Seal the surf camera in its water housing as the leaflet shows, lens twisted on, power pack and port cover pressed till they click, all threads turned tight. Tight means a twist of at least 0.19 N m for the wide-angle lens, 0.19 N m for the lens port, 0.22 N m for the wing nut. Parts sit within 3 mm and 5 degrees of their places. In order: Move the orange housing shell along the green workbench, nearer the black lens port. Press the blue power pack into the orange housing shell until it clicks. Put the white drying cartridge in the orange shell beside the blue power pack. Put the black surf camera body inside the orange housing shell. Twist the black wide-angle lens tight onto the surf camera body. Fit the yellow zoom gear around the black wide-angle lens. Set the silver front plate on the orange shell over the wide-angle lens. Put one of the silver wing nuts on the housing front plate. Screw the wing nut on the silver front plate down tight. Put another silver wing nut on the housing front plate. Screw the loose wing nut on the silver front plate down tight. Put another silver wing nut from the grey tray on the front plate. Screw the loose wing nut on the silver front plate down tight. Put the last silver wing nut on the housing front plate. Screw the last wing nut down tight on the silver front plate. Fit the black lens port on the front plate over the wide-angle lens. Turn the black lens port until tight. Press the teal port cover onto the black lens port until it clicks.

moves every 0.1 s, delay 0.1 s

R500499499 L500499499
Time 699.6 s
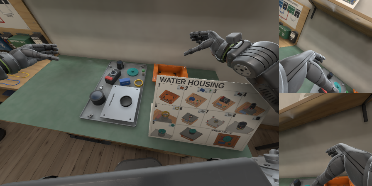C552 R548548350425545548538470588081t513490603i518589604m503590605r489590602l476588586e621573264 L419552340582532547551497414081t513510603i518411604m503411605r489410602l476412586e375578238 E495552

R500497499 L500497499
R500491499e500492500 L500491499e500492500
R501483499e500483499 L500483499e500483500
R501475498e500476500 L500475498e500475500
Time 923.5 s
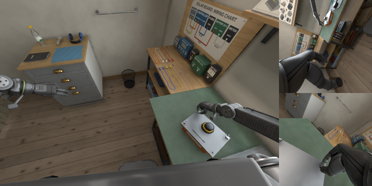C552 R602656332500600500468500595004t509528604i514552605m506537557r492534551l482534546e625570250 L389610333493591542402500483056t513495605i520426606m505426606r492466555l482467550e371563240 E495552

R500500499500522500500m500500502r500500502
R501500499500522500500m500500502l500500502
R501500499500522500500t504500500r500500501
R501500499500523500500r500500501l500500501
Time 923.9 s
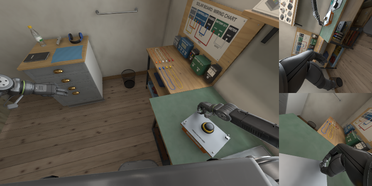C552 R601656332500600499495500600005t508527604i513552605m506537560r492534553l482533548e624575247 L389610333493591542402500483056t513495605i520426606m505426606r492466555l482467550e371563240 E495552

R501500499500523500500m500500501
R502500499500523499500r500500501
R502500499500522499500
R502500499500522500500i499500500
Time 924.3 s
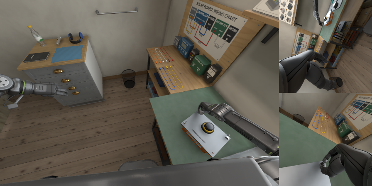C552 R602656332500600500523501597005t507527604i514552605m506537561r492534554l482533549e620585242 L389610333493591542402500483056t513495605i520426606m505426606r492466555l482467550e371563240 E495552

R502500499500522500500
R502500498500517500500
R502500498t507500501
hold
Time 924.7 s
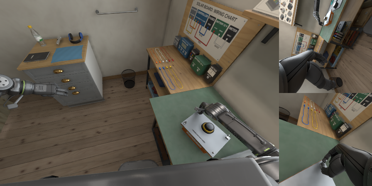C552 R602656332500600500545500589005t505526603i515551605m506537561r492534554l482533549e615593240 L389610333493591542402500483056t513495605i520426606m505426606r492466555l482467550e371563240 E495552

hold
hold
hold
hold
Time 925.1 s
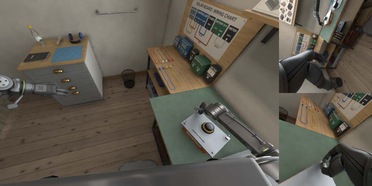C552 R602656332500600500546500589005t505526604i514552605m506537561r492534554l482533549e614594240 L389610333493591542402500483056t513495605i520426606m505426606r492466555l482467550e371563240 E495552

R500500499500508500500
R500500499500514500500
R500500499500513500500
hold
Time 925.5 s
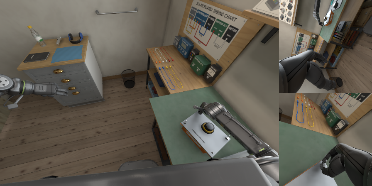C552 R602656332499600500555500584005t503526603i514552605m506537561r492534554l482533549e612596241 L389610333493591542402500483056t513495605i520426606m505426606r492466555l482467550e371563240 E495552

hold
R500500498
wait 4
Ri499501500l500500501
Rt510496501i499504500m500500501r500500501
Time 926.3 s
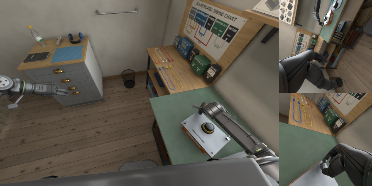C552 R602656332499600500557500582005t503527603i514552605m506537561r492534554l482533549e611598241 L389610333493591542402500483056t513495605i520426606m505426606r492466555l482467550e371563240 E495552

Rt509491501i498509500
Rt509488501i498512500m500500501
Rt510488501i498514500
Rt510491501i498513500
Rt503497500i499509500
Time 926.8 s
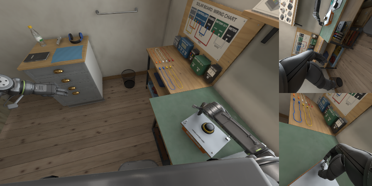C552 R602656332500600500557500582022t512515604i513563605m506537562r492534555l482533550e611598241 L389610333493591542402500483056t513495605i520426606m505426606r492466555l482467550e371564240 E495552

Ri499503500
Ri500498500
R500499499t499501500
hold
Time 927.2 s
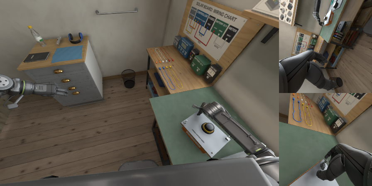C552 R602656332500600500558500582026t514513604i512567605m506537562r492534555l482533550e611598241 L389610333493591542402500483056t513495605i520426606m505426606r492466555l482467550e371563240 E495552

hold
R501497499
R501488499
R501476498e510488501
R501466492e515480496
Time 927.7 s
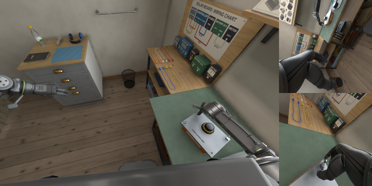C552 R602654332500600500558500582025t513514604i512565605m506537562r492534555l482533550e611598241 L389610333493591542402500483056t513495605i520426606m505426606r492466555l482467550e371563240 E495552

R502462482
R503468468
R503478457
R504488452
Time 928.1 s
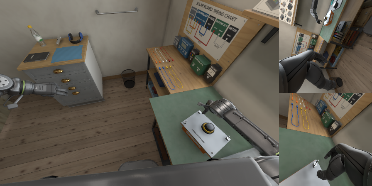C552 R602642326500600501558500582025t513514604i512565605m506537562r492534555l482533550e617589236 L389610333493591542402500483056t513495605i520426606m505426606r492466555l482467550e371563240 E495552

R504495454
R504499463
R503500473
R502500485
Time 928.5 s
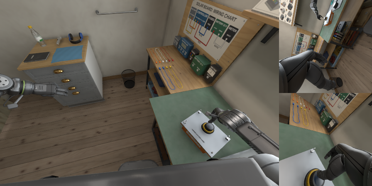C552 R603639311499600501557500582025t513514604i512565605m506537562r492534555l482533550e616585221 L389610333493591542402500483056t513495605i520426606m505426606r492466555l482467550e371564240 E495552

hold
R501500498
hold
hold
B495500505
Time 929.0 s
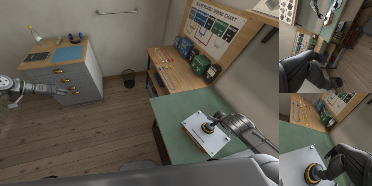C552 R604639307500600500558500582025t513514604i512565605m506537562r492534555l482533550e615585216 L389610333493591542402500483056t513495605i520426606m505426606r492466555l482467550e371564240 E495552

B483498517
B470497531
B464496539
B467497535
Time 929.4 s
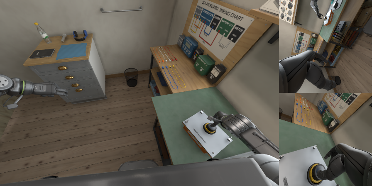C553 R604639306500600499558501582025t513514604i512565605m506537562r492534555l482533550e615585213 L389610332493591541402500483056t513495605i520426606m505426606r492466555l482467550e371563237 E495552

B480498521
B489497511
B484493517
B472487530
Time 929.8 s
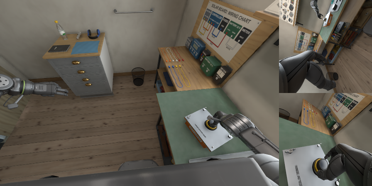C552 R604638309500600501558500582025t513514604i512565605m506537562r492534555l482533550e615585220 L389609334493590543402501483056t513495605i520426606m505426606r492466555l482467550e371564244 E495552

B465484538
B467486534
B478491522
hold
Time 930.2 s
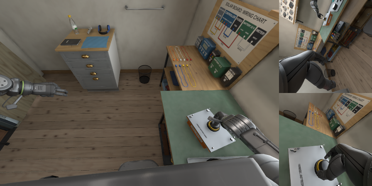C552 R604638307500600501558500582025t513514604i512565605m506537562r492534555l482533550e615585216 L389609333493590542402500483056t513495605i520426606m505426606r492466555l482467550e371562240 E495552

hold
hold
hold
hold
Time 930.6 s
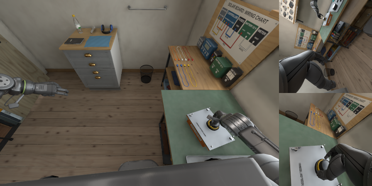C552 R604639307500600499558501582025t513514604i512565605m506537562r492534555l482533550e615585215 L389611333493591541402500483056t513495605i520426606m505426606r492466555l482467550e371564239 E495552

hold
hold
hold
hold
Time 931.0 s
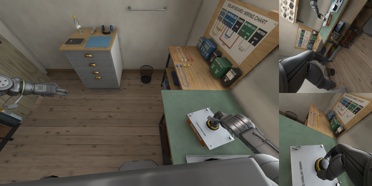C552 R604639308499600500558500582025t513514604i512565605m506537562r492534555l482533550e615585218 L389609334493590542402500483056t513495605i520426606m505426606r492466555l482467550e371564242 E495552

hold
hold
hold
E494500
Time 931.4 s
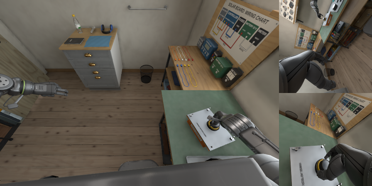C552 R604639307500600500558500582025t513514604i512565605m506537562r492534555l482533550e615585216 L389610333493591542402500483056t513495605i520426606m505426606r492466555l482467550e371564240 E495552

E473501
E442501
E408502
E382502
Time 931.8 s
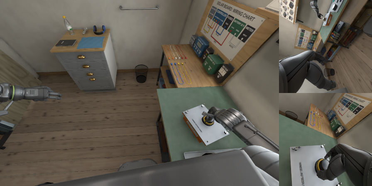C552 R596639317500600500549500587025t513514604i512565605m506537562r492534555l482533550e616585228 L380610322489591541404500473056t513495605i520426606m505426606r492466555l482467550e371564228 E489552

E367503
E367503
E382502
E410502
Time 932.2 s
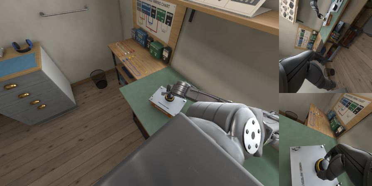C553 R538639355500600500498500600025t513514604i512565605m506537562r492534555l482533550e601585289 L350610248469591529431500427056t513495605i520426606m505426606r492466555l482467550e391563163 E458553

E446501
hold
hold
hold
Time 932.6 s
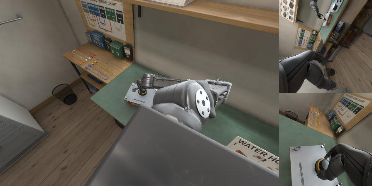C553 R499638361500600500467500594025t513514604i512565605m506537562r492534555l482533550e579585317 L352609202462591519457500410056t513495605i520426606m505426606r492466555l482467550e417563133 E441553

hold
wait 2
R505493502500500499500t500502500i501498500
R512488505500501497500t500504500i501496500
R527489511500502492500i500496500
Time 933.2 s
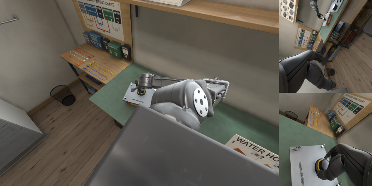C553 R498638362500600500466500594024t513514604i512565605m506537562r492534555l482533550e578584318 L353609201462591518458500409056t513495605i520426606m505426606r492466555l482467550e418563132 E440553

R543495516500503487500t500504500i500496500
R558503520500504483500t500504500i500496500e513492485
R567509521499505482500i500496500e513498479
R573512519498505481500t499500500i500501500e512504474
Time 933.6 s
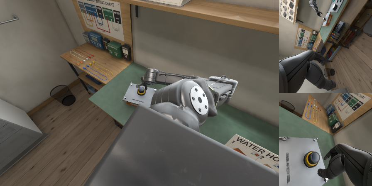C553 R511636367514599499470505595017t513518604i513560605m506537562r492534555l482533550e582580316 L353610201462591518458500409056t513495605i520426606m505426606r492466555l482467550e418563132 E440553

R575512516497504481500t500504499i500496499e510507472
R576511512496504482500t500501500i500499500e509506473
R577510509495504483500t500502500i500498500e507507473
R578508505495504483500t500506499i500495499m500500499r500500499l500500499e506506474
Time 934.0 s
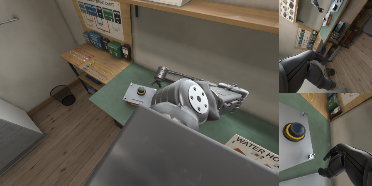C553 R538640373535593494477515596013t513522604i513557605m506537562r492534555l482533550e586582306 L353609201462591518458500409056t513495605i520426606m505426606r492466555l482467550e418563132 E440553

R579507502494503484500t500501500i500500501m500500501r500500501l501500500e505505475
R578505499494503486500t500502500i500499500m499500500e503507475
R578503497494503487500t501505499i501495499m500500499r500500499l500500499e500510476
R577502494493503489500t500498501i500501500m500500501r500499500l500500501e498513476
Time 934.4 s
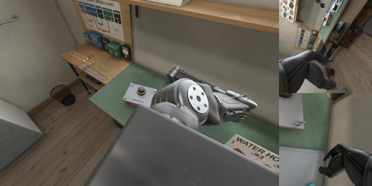C553 R567642374551585486485525596010t513524604i513556605m505537562r492534555l482533549e588584297 L353609201462591518458500409056t513495605i520426606m505426606r492466555l482467550e418563132 E440553

R578502490493502491500m500500501e498511478
R577501485493502493500i499504501r500500501e498509479
R577501481493501495500e497509480
R575500477494501497500e496510481
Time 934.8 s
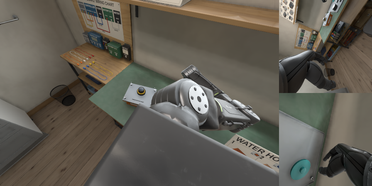C553 R595642371560577477491535593011t513523605i513556605m505537563r492533555l482533550e588587289 L353609201462591518458500409056t513495605i520426606m505426606r492466555l482467550e418563132 E440553

R574500474495500498500e495510482
R569500473498498501500e493512484
R561503475502497504500e491515488
R546509484508496507500e491514491
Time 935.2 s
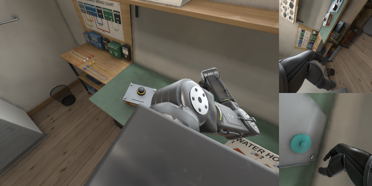C553 R622642363561574472491541591012t513522605i513557605m505537563r492534556l482533550e586591282 L353609201462591518458500409056t513495605i520426606m505426606r492466555l482467550e418563132 E440553

R530516495513495510500e493511496
R514523507519494513500
R503528517522495513500
R496534521522497511500
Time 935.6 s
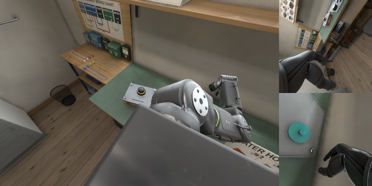C553 R634645360554583483483530594012t513522605i513557605m505537563r492534556l482533550e583595281 L353609201462591518458500409056t513495605i520426606m505426606r492466555l482467550e418563132 E440553

R493537521518499508500
R493533515512500505500
R495525508
R497515503
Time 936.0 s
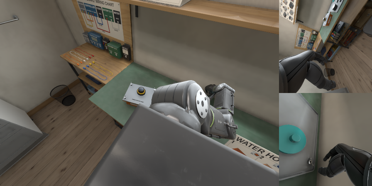C553 R632659368541591508477502597012t513522605i513557605m505537563r492534556l482533550e578601286 L353609201462591518458500409056t513495605i520426606m505426606r492466555l482467550e418563132 E440553

hold
hold
hold
hold
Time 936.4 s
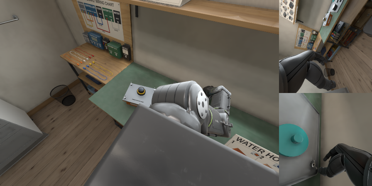C553 R632663369541591509477500597012t513522605i513557605m505537563r492534556l482533550e577602287 L353609201462591518458500409056t513495605i520426606m505426606r492466555l482467550e418563132 E440553

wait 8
R501512499
R502524499501501500500t500503500i500497500
R502529500t500505499i500497499m500500499l500500499
R501526500t501510497i501492498m500500498r500500498l500500498
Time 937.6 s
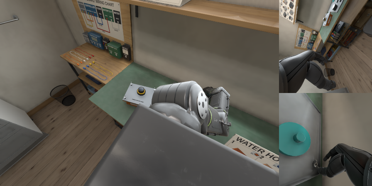C553 R632666369541591510477500597012t513522605i513556605m505537563r492534556l482533550e576603290 L353609201462591518458500409056t513495605i520426606m505426606r492466555l482467550e418563133 E440553

R500516500t500502500i500499500m500500499r499500500l500500499
Rt500504499i500497499r500500499
R500502500t501507498i501493498m500500498r500500498l500500498
Rt501510497i501490497m500500497
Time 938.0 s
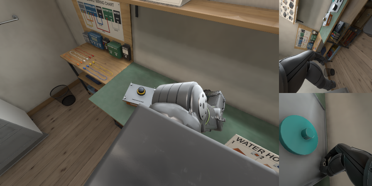C553 R632673368541591510478499598005t513528604i513553605m505537561r491534555l482533549e574603294 L353609201462591518458500409056t513495605i520426606m505426606r492466555l482467550e418563132 E440553

Rt501505499i501495499r500500498l501500498
Rt501502500i500499500m500500497r500500498l501501498
Rt501503499i500498499r500500498
Rt501505499i500496499m500500497r500500498l500500498
Rt501506498i501494498r500500498l500500498
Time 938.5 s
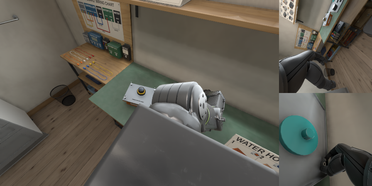C553 R632673369541591510478499598003t512529604i513552604m505537556r492534551l482534545e574603294 L353609201462591518458500409056t513495605i520426606m505426606r492466555l482467550e418563132 E440553

Rt501507498i501493498m500500498r500500498
Rt501508498i501492498m500500498r500501498l500501498
hold
R501498500t502509497i502491497m500501498r500501499
R501493500t502510497r500501499l500501499
R501481500i502490497
R500469499
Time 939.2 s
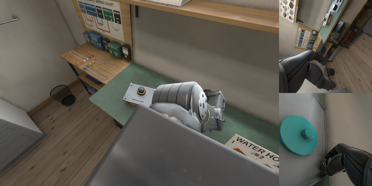C553 R632672368541591510478499598002t513529604i514551604m505538553r492535548l482535543e574603293 L353609201462591518458500409056t513495605i520426606m505426606r492466555l482467550e418563132 E440553

R497453498
R491444497500498500500r499501499e511492469
R477446494499492501500e508493466
R461456490498484502500
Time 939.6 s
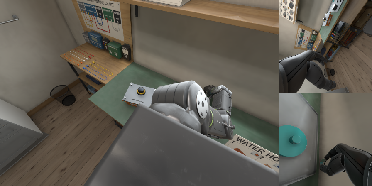C553 R631657368541590510478500597002t513529604i514551605m505538553r492535548l482535543e578601284 L353609201462591518458500409056t513495605i520426606m505426606r492466555l482467550e418563132 E440553

R446473487498477504500
R437487485498474505500
R433495483497472505500
R431498483497472505500
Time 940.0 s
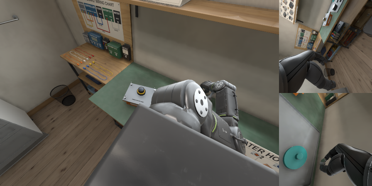C553 R614645364536592517455501589002t513529604i514551605m505538553r491536547l482535543e578600271 L353609201462591518458500409056t513495605i520426606m505426606r492466555l482467550e418563132 E440553

R430499483497472505500
R430500484498472505500
R431500484498472504500
R431500484499472503500
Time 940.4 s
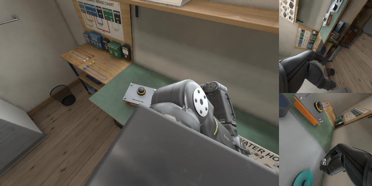C553 R588645358525594524428501569002t513529604i514551605m505538553r491536547l482535543e576600263 L353609201462591518458500409056t513495605i520426606m505426606r492466555l482467550e418563132 E440553

R431500483501472502500e491505490
R430499483503472502500e490507491
R430499483504472501500e490507494
R430499484504472501500
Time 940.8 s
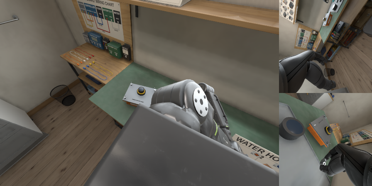C553 R563644352514594532409500541002t513529604i514551605m505538553r491536547l482535543e573602258 L353609201462591518458500409056t513495605i520426606m505426606r492466555l482467550e418563132 E440553

R430499484504471500500
R432500485504471500500e502501508
R436502485504472500500e508497514
R444505486503475501500e507499516
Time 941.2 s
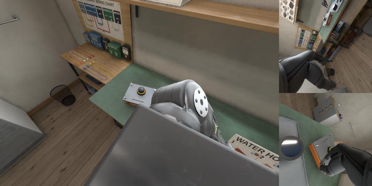C553 R537644346503592540400500507002t513529604i514551605m505538553r491536547l482535543e572603258 L353609201462591518458500409056t513495605i520426606m505426606r492466555l482467550e418563133 E440553

R460511490502483501500
R475515495501491501500
R489512498
hold
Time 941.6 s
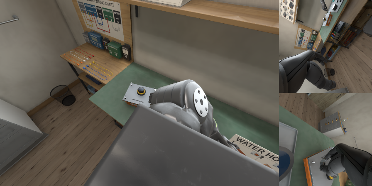C553 R520647342493591542401500484002t513529604i514551605m505538553r491536547l482535543e573604262 L353610201462591518458500409056t513495605i520426606m505426606r492466555l482467550e418563132 E440553

hold
hold
hold
hold
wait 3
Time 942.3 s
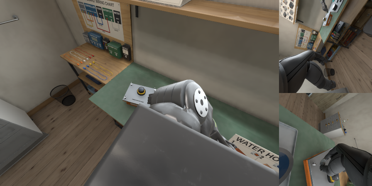C553 R519649342492591542401500483002t513529604i514551605m505538553r491536547l482535543e572605263 L353610201462591518458500409056t513495605i520426606m505426606r492466555l482467550e418563132 E440553

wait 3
R501500501
Rt503509497
hold
hold
R502502500500500501500
R503504500501499503500
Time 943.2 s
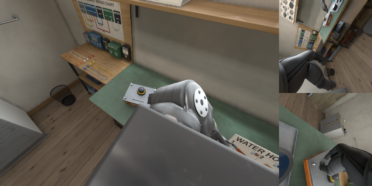C553 R519649342492591542401500483003t515529604i514551605m505538553r491536547l482535543e572605263 L353610201462591518458500409056t513495605i520426606m505426606r492466555l482467550e418563132 E440553

R503506501501499504500t500510497i501491497
R502506501
R501507501
R501507500
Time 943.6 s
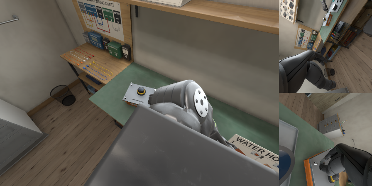C553 R520651343489590542402496482002t515529604i514551605m505538553r491536547l482535543e572605262 L353610201462591518458500409056t513495605i520426606m505426606r492466555l482467550e418563133 E440553

R501507500
R501507500
R501506501
R501504502
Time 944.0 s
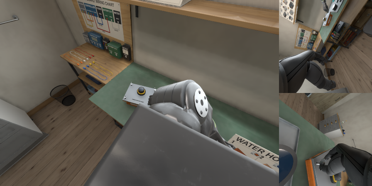C553 R520653342489590543402496482002t515529604i514551605m505538553r491536547l482535543e571605262 L353610201462591518458500409056t513495605i520426606m505426606r492466555l482467550e418563132 E440553

R501503502t499509497i501490497
R500502501
R500502499
R500501498
